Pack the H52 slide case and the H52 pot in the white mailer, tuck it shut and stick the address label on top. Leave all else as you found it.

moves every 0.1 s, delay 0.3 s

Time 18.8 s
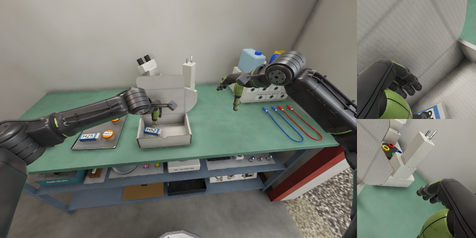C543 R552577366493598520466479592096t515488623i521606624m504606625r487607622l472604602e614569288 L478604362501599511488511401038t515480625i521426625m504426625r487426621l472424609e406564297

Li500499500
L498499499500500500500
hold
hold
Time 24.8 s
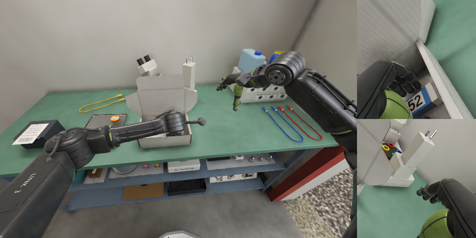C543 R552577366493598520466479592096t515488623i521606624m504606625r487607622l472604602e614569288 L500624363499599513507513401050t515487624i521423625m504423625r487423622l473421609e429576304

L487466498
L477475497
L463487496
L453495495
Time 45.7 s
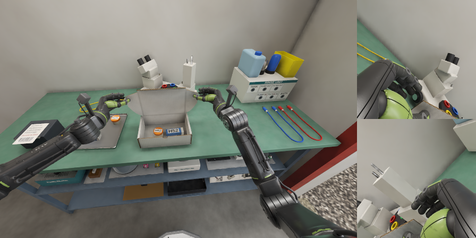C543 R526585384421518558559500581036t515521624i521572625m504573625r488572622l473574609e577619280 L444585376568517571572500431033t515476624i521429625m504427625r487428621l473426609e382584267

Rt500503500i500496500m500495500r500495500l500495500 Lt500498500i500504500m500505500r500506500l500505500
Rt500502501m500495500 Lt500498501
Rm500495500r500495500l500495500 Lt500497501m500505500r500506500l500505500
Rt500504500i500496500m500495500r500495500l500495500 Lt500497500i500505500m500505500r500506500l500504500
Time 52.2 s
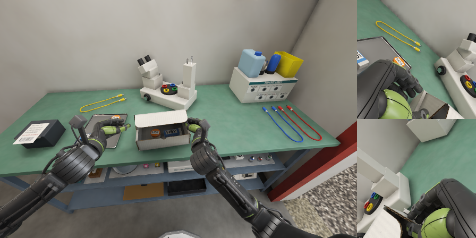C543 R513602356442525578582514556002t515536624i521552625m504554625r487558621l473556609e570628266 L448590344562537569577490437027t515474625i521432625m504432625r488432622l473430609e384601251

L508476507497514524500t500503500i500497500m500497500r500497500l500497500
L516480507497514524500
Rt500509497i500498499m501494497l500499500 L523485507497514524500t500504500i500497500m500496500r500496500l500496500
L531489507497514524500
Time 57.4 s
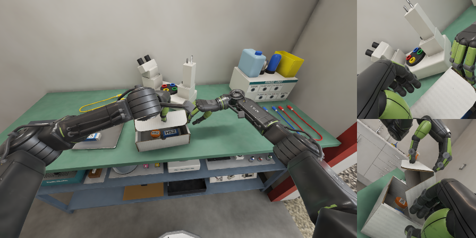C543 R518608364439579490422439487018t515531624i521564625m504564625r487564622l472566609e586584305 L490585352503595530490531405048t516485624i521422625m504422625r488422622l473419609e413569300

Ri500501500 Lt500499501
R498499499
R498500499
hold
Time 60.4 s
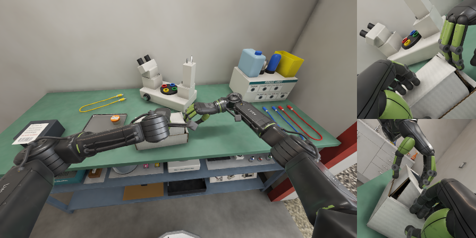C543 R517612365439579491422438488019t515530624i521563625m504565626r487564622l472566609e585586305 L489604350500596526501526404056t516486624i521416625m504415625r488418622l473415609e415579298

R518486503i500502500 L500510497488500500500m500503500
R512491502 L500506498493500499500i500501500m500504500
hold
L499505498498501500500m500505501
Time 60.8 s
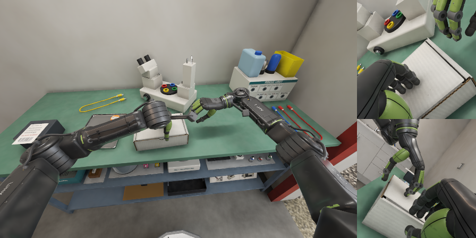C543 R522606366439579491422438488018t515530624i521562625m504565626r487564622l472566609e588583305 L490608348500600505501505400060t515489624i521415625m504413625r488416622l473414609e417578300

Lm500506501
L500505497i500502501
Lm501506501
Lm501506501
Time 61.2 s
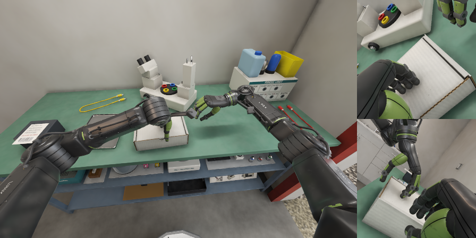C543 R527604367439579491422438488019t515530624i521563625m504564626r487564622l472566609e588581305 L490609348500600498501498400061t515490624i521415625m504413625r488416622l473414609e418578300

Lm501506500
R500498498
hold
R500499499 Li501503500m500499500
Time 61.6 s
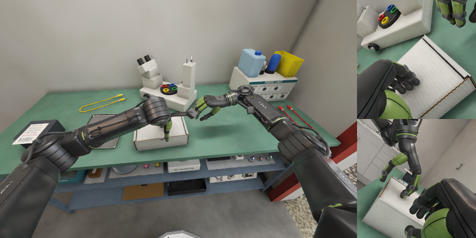C543 R527604367439579491422438488019t515530624i521563625m504564626r487564622l472566609e588581305 L490609348500600498501498400059t515490624i521415626m504416625r488416622l473414609e418578300

Lm500496500
hold
R498498500500501498500 L496498496501499502500i501504500m499496500
R497497501500502495500 L491485493508497506500
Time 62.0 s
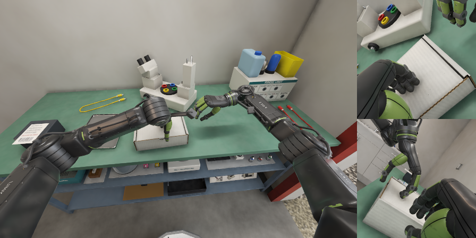C543 R527604367439579491422438488019t515530624i521563625m504564626r487564622l472566609e589581305 L490609348501600498501498400058t515490624i520415626m505420625r488416622l473414609e418578300

R496496500500503493500 L481477491513496508500
R495495500501503492500 L470481489515495508500i500499500
R495495500501503492500 L459489488515495508500i500498500
R494495501500503492500 L454494488515495508500e465496483
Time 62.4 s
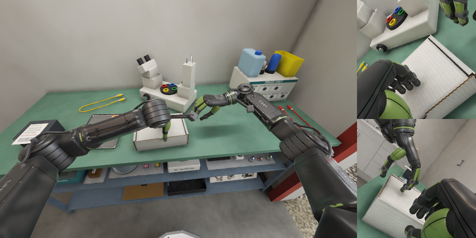C543 R526603367443582492419442490019t515530624i521563625m504564626r487564622l472566609e589580305 L487605346495600506503507400058t515490624i521418626m504416625r488416622l473414609e417577300

R495496501500503492500 L452497489515495508500e463497479
R495496501501503493500 L452497489515495508500e464498476
R495497501500502493500 L452498488515496508500e465499472
R495496501500502492500 L452498489514496508500e467497470
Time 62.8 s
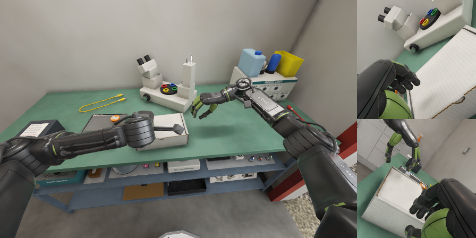C543 R525602368453588494412452494019t515530624i521563625m504564626r487564622l472566609e591577306 L469601342483594528509530405059t515490624i521417626m504416625r488416622l473414609e406574295

R495496501500503492500 L452500490512496507500m500501500e466497466
R496495501501503493500 L451501490511496506500e467495462
R496496501501503493500 L450502490509497505500t500497500i499502500r500501500l500502500
R496496501500503492500 L450502492507498503500t500492500i499504500m500502500
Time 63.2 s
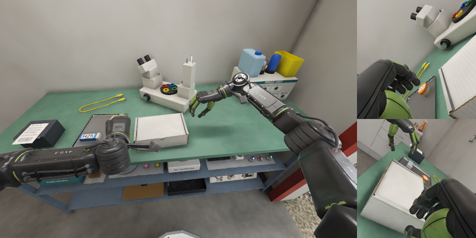C543 R523601369463593496407463497019t515530624i521563625m504564626r487564622l472566609e590574307 L448599339470583547510551415059t515490624i521417626m504416625r488416622l473414609e390573283

R496497501500503492500 L450503492505498503500t500498500i500501500m500501500r500502500l500502500
R496496502500503492500 L450504491505498503500t500494500i500503500m500503500r500502500
R496496501500503493500 L450504490505498503500t500499500i500501500m500501500r500503500l500502500
R496496501501503493500 L450503490505498502500t500494500i500504500m500502500
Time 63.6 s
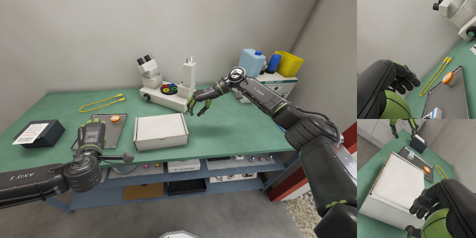C543 R522600370474596497404474501019t515530624i521563625m504564626r487564622l472566609e590570308 L426601336464575555510562422053t515486624i521419626m504417625r488417622l473416609e376570264

R496497501501503492500 L450503491505499502500t500499500i500501500r500502500l500502500
R496496502500503492500 L450503492505499503500t500502500i500501500m500503500
R496497502500503493500 L450503491505498503500t500502500i500501500m500503500r500502500l500502500
R496496502500502493500 L451503491506498502500
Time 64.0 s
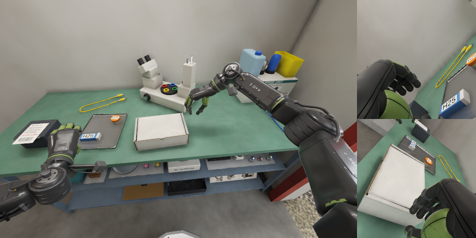C543 R520599371485599498401485506019t515530624i521563625m504564626r487564622l472566609e588566310 L403602333459569560509568427047t515482624i521421626m504419625r488420622l473418609e367565242

R497497501500502492500 L451503491506498502500t500498500i500502500m501500500r500503500l500502500
R497496501500503492500 L451503492505498503500t500493499i500504499m500501499r500502500
R496497501501503493500 L451502492505498503500t500498500i500501500m500501500r500502500l500502500
R497496502501503493500 L451503491505499503500t500495500i500503500m500503500
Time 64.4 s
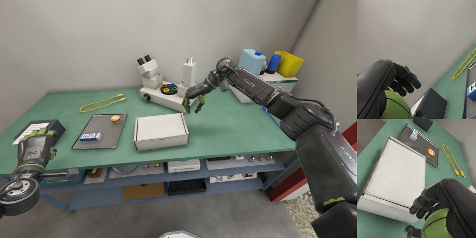C543 R519598372496600498401496509019t515530624i521563625m504564626r487564622l472566609e585562312 L381604330455563564508574433046t515484624i521422626m504422625r488422622l473420609e366558227

R497497502500503492500 L451503491505499503500t500501500i500500501m500500501r500502500l500503500
R496496502500503492500 L451502491505498503500t500495499i500503500m500501500
R498497501500502494500 L463501493504498502500t500502500i500501500m500502500
L483500496
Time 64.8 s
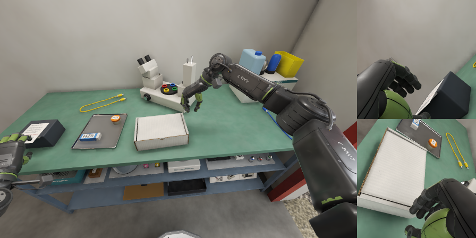C543 R517596373507600498401508514019t515530624i521563625m504564626r487564622l472566609e581558314 L359606327452556567506579439039t515479624i521425625m504424625r488424622l473422609e366554220

Li500499500
hold
hold
hold
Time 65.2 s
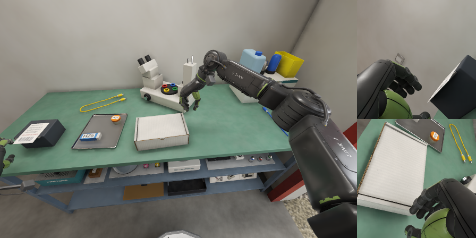C543 R517596374514599497402515516019t515530624i521563625m504564626r487564622l472566609e578555315 L346607325449552569506582443039t515480624i521427626m504425625r488425622l473424609e367553219

hold
L502497500
R502499499
hold
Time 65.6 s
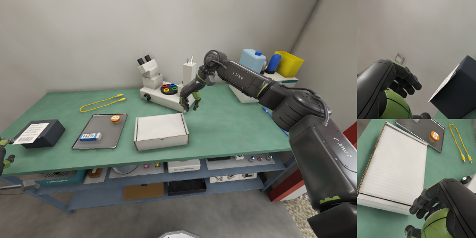C543 R517596374514599497402514516019t515530624i521563625m504564626r487564622l472566609e577555315 L346607325449552569506582443040t515480624i521426626m504426625r488425622l473424609e366554219

hold
hold
L500502508t500497500i500502500m500501500r500502500l500502500
L500506517t500493499i500504499m500502500r500503500l500503500
R501500500 L501505520501500500500t500498500i500502500m500501500
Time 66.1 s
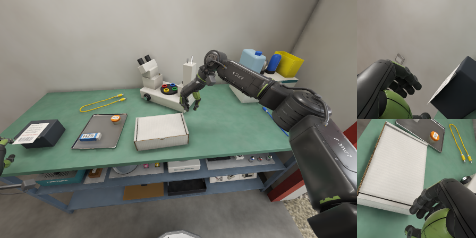C543 R517596374514599497402514516019t515530624i521563625m504564626r487564622l472566609e578555315 L346607325449552569506582443040t515480624i521426626m504426625r488425622l473424609e366553219

L500501518t500495499i500503499m500502499r500503500l499502500
R501499499 L499499516t500501500i500500501m500501500
L499499514t500496500i500502500m500501500
L500499508t501492499i500504500m500502500
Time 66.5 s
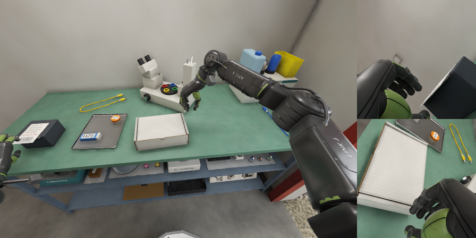C543 R517596374514599497402514516019t515530624i521563625m504564626r487564622l472566609e577555315 L346609331449552569506582443033t515476624i521429625m504427625r488428622l473426609e366557224

Lt500501500i500502499m500500501
Lt500504501i500499500m500502500
L501498499t499500501i500504500m500504500r500505500l500505500
Lt500498501i500503501m500505500
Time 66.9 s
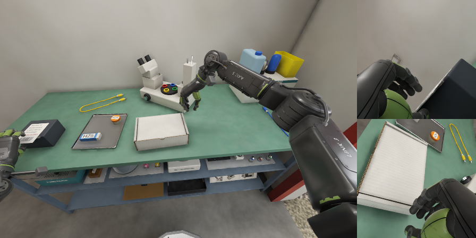C543 R517596374514599497402514516019t515530624i521563625m504564626r487564622l472566609e578556315 L345610337449552569506582443028t515472624i521431625m504428625r488430622l472427609e366560228

Lt500496500i500504500m500505500r500506500l500505500
Lt500495500i500505500m500505500r500506500l500505500
Li500506500m500505500r500506500l500505500
Lt500496500m500505500r500506500l500505500
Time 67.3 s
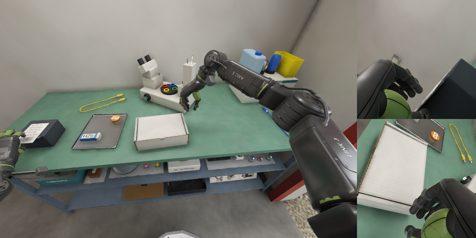C543 R517596374514599497402514516019t515530624i521563625m504564626r487564622l472566609e578555315 L345609338449551569506582443024t515472624i521434625m504432625r488433622l472431609e366560228

Lt500496500i500505500m500505500r500506500l500505500
Lt500496500i500506500m500505500r500506500l500505500
Lt500495500i500506500m500505500r500506500l500505500
Lt500495500i500506500m500505500r500505500l500505500
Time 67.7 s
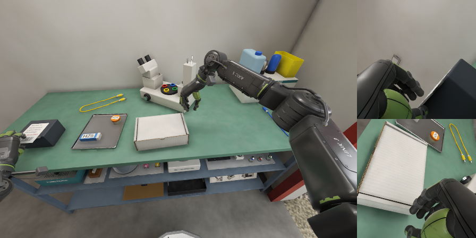C543 R517596374514599497402514516019t515530624i521563625m504564626r487564622l472566609e578555315 L345609338449551569506582443014t515468624i521440626m504438625r488440622l472436609e366560228

Lt500495500i500505500m500505500l500505500
Lt500500499i500501499m500505500l500505500
Lt500496498i500505498m500500499r500504500l500506500
Lt500491497i500507497m500500499
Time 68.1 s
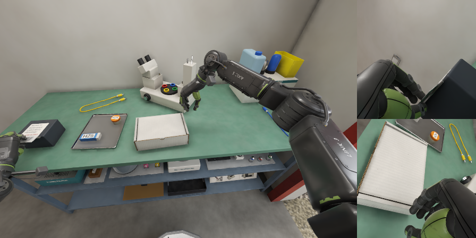C543 R517596374514599497402514516019t515530624i521563625m504564626r487564622l472566609e578555315 L345609338449551569506582443003t515463625i521445626m504444625r488447622l472443609e366560228

L501498499t501485495i500506497
L501494498m500501499
L501490497t501488496i499506497
L502486495i499506497
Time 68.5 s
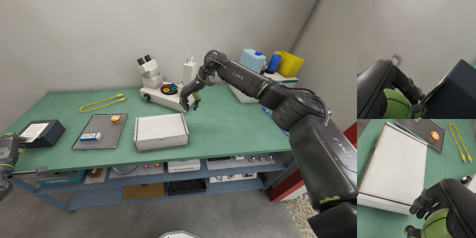C543 R517596374514599497402514516019t515530624i521563625m504564626r487564622l472566609e577555315 L345609338449551569506582443001t515464625i521448626m504447625r488451622l472449609e366560228

L502483493i499507497
L502481491t501493498i500503498
L502481491t501495499i500502499
L502480490t501494498i500501499
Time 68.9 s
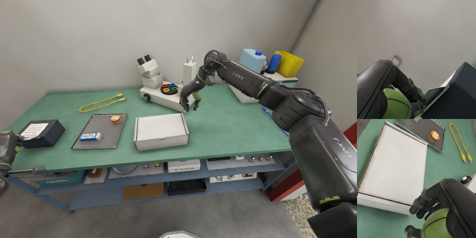C543 R517596374514599497402515516019t515530624i521563625m504564626r487564622l472566609e578555315 L345606337449552569506582443000t515460624i521450626m504447624r488452622l472450609e366558226

L503478489i500501499
L503477488
L502476488e503495480
L502472489e504498478
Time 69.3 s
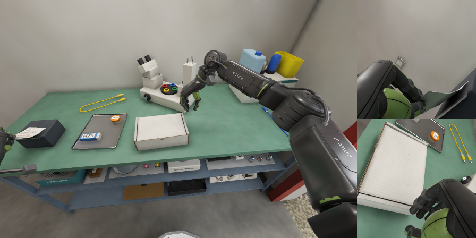C543 R517596374514599497402514516019t515530624i521563625m504564626r487564622l472566609e578555315 L345598333449552569506582443000t515461624i521450625m504446624r488452622l472450609e366554220

L502472490e505496481
L502482494
hold
hold
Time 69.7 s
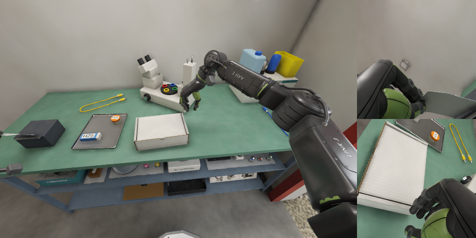C543 R517596374514599497402514516019t515530624i521563625m504564626r487564622l472566609e577556315 L346588329449551569506582443000t515461624i521450625m504446624r488452622l472450609e368551212

hold
L523498504
L545498509
L554499511
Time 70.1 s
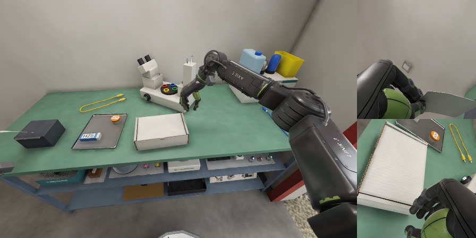C543 R517596374514599497402514516019t515530624i521563625m504564626r487564622l472566609e577556315 L346583327449551569506582443000t515461624i521450625m504446624r488452622l472450609e369550209

L553499511499501500500
L552499511
L552499511t502494498i500500499m500503499
L552499511
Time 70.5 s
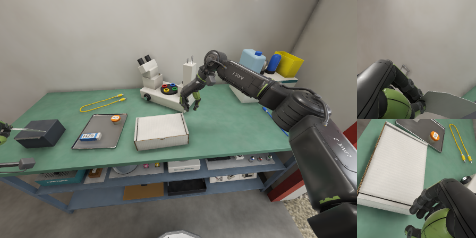C543 R517596374514599497402514516019t515530624i521563625m504564626r487564622l472566609e577556315 L361583330449551569506582443000t515461624i521450625m504446624r488452622l472450609e367551214

L552499512500501500500
L552499512
L552499511e506517550
L552499511e511519553
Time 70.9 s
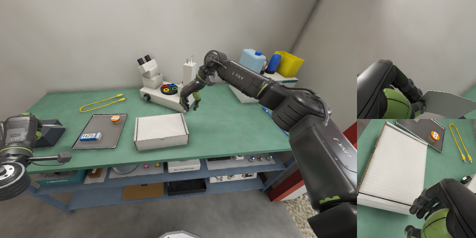C543 R517596374514599497402514516019t515530624i521563625m504564626r487564622l472566609e577555315 L384583335450552569505582443000t515461624i521450625m504447624r488452622l472450609e366557227

L553498511500501501500e517521554
L553499511e522521554
L552498511e527517554
L552498511e533516553
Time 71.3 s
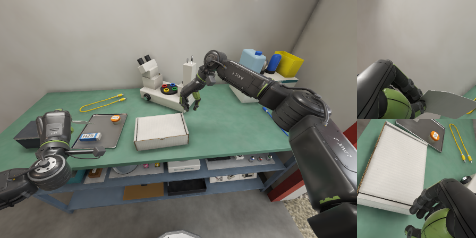C543 R517596374514599497402514516019t515530624i521563625m504564626r487564622l472566609e577555315 L406583340450552570505582443000t515461624i521450625m504447624r488452622l472450609e369565248

L552499511500501500500e537515549
L552499511e540513545
L552499511
L552498511501501500500e547522532
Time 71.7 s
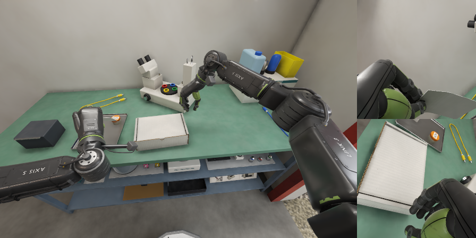C543 R517596374514599497402514516019t515530624i521563625m504564626r487564622l472566609e577555315 L429583345450552570504582443000t515461624i521450625m504447624r488452622l472450609e381574272

L552499510e549531523
L550501510500501500500e551535515
L548503510e551535508
L543507508e547532502
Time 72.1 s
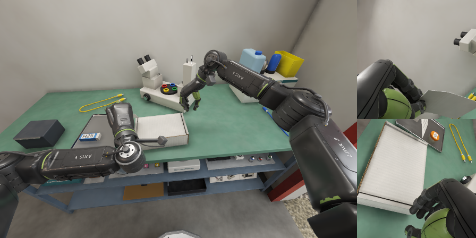C543 R517596374514599497402514516019t515530624i521563625m504564626r487564622l472566609e577555315 L452583349451551571504582443000t515461624i521450625m504447624r488452622l472450609e400581289

R496499499 L537511507t502492498i500501499m500503498e539523500
R478500499 L527515505t502493498i500500499e527513500
R459501498501499500500 L518516502m501502498
R451502497 L508516499i500500499m501502499e509513493
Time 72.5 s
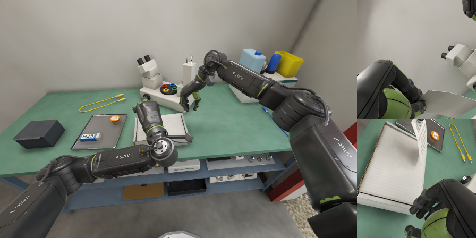C543 R516596374514599497402514516019t515530624i521563625m504564626r487564622l472566609e577555315 L472585354451552571503582443000t515461624i521450625m504447624r488452622l472450609e422595293

R453502496 L501515496i500500499e504517488
R460504494 L500515493e501515489
R466506492 L501514492
R472509490 L502514492e501512490
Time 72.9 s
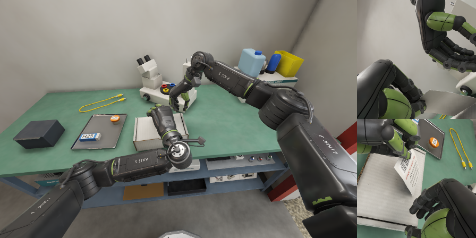C543 R502597373514599498402514515019t515530624i521563625m504564626r487564622l472566609e566555317 L481592355451551571503582443000t515461624i521450625m504448624r488452622l472450609e431601292

R476510490 L501514493e502516486
R484514492 L501514493e502514487
R493517495 L501513493e500508492
R499515498 L501508495
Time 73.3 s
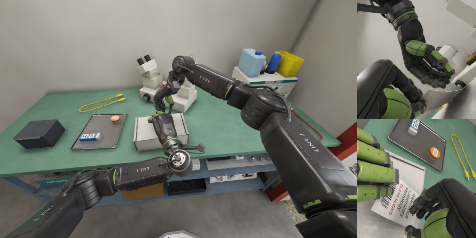C543 R487600371514599498402514515019t515530624i521563625m504564626r487564622l472566609e556556318 L482598352452551571503582443000t515461624i521450625m505448624r488452622l472450609e432607287

R501512499 Lt502495498i500498500m500501499
R501506499 Lt501498500i500500501
Rm499501500 Lt500501500i500499500m500499500r500499500l500499500
Ri500502501m499502500 Lt500504500i500498500m500497500r500496500l500496500
